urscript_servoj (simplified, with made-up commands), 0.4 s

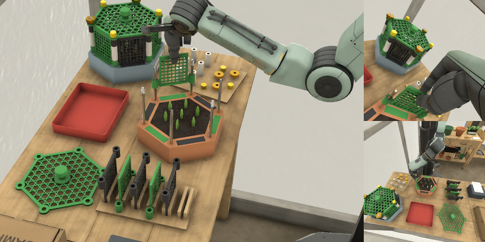R joints 44 20 92 -38 -92 58, 410 -490 204, -4 -7 -100, -35 -93 8, 0, tips 19 47 148, 22 66 150, 8 54 76, -14 52 67. Torso joints 785. Camera 939 583 1038, -35 -66 -67, -90 44 3
servoj([0.7691, 0.3494, 1.6047, -0.6589, -1.6082, 1.0111])
rq_move(255)
set_thumb([0.019, 0.047, 0.148])
set_index([0.022, 0.066, 0.150])
set_middle([0.008, 0.054, 0.076])
set_ring([-0.014, 0.052, 0.067])
set_torso([0.785])

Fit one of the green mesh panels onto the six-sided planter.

servoj([0.7699, 0.3216, 1.5071, -0.6594, -1.5052, 1.0891])
set_thumb([0.022, 0.060, 0.144])
set_index([0.024, 0.052, 0.144])
set_middle([0.008, 0.053, 0.076])
